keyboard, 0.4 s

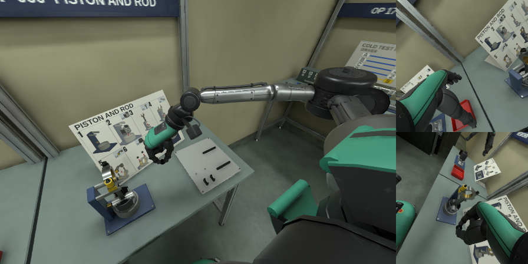R -109 374 299, 1 100 0, -96 1 -27, 1, tips 15 36 124, 16 58 126, 6 45 63, -10 42 56, -22 41 51. L -436 270 91, 0 100 0, 54 0 -84, 96, tips 15 12 123, 21 -106 124, 4 -106 125, -13 -107 122, -28 -104 102. Base. Camera 582, 1 65 76, 100 -2 0

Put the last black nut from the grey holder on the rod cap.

R> a29 r21 s18 q17 x1 thumb 1 1 0 ring 0 1 0
